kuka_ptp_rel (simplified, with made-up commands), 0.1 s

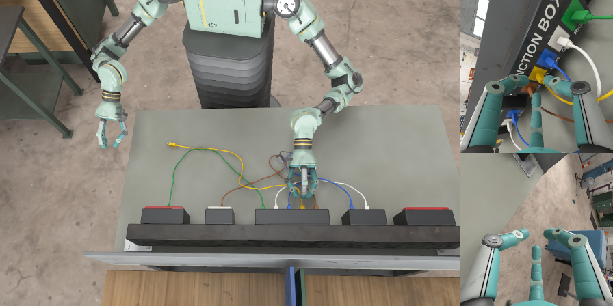R joints 40 45 -28 120 64 -106 135, 596 -309 995, 77 -4 -63, 27 -88 39, 29, tips 0 -23 147, 19 11 147, -20 11 147. L joints 25 48 -27 111 24 -70 132, 625 377 935, 91 16 -39, -4 -88 -47, 30, tips 0 23 147, 20 -12 147, -20 -11 146. Torso joints 365. Base. Camera 987 297 1988, -40 -16 -90, -23 97 -7

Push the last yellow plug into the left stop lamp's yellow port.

L: PTP_REL {A1 1.45, A2 3.57, A3 -0.58, A4 1.12, A5 6.45, A6 1.49, A7 -3.24}
